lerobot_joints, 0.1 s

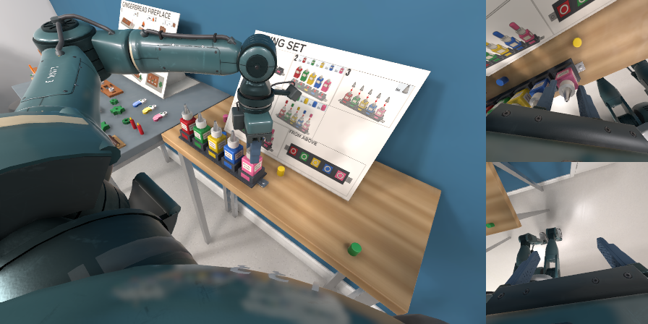R joints 120 80 -82 126 -62 115 -127, 287 -326 242, 0 0 -100, 0 -100 0, 110. L joints 104 67 -101 121 96 -89 14, 377 280 90, -1 1 -100, -64 -77 0, 39. Torso joints 358. Base. Camera 89 54 428, 52 47 -72, 67 -75 0
{"right_j1.pos": 119.6, "right_j2.pos": 79.7, "right_j3.pos": -82.2, "right_j4.pos": 126.4, "right_j5.pos": -62.0, "right_j6.pos": 115.3, "right_j7.pos": -126.5, "right_grip.pos": 100, "left_j1.pos": 103.9, "left_j2.pos": 67.5, "left_j3.pos": -101.1, "left_j4.pos": 121.5, "left_j5.pos": 95.6, "left_j6.pos": -89.3, "left_j7.pos": 13.9, "left_grip.pos": 36, "t1.pos": 358.4, "forward.pos": 0.0, "left.pos": 0.0, "turn_left.pos": 0.0}

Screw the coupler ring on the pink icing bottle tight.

{"right_j1.pos": 119.6, "right_j2.pos": 79.7, "right_j3.pos": -82.2, "right_j4.pos": 126.5, "right_j5.pos": -62.0, "right_j6.pos": 115.3, "right_j7.pos": -126.5, "right_grip.pos": 100, "left_j1.pos": 103.9, "left_j2.pos": 67.7, "left_j3.pos": -101.1, "left_j4.pos": 121.6, "left_j5.pos": 95.5, "left_j6.pos": -89.2, "left_j7.pos": 14.0, "left_grip.pos": 36, "t1.pos": 358.4, "forward.pos": 0.0, "left.pos": 0.1, "turn_left.pos": 0.0}
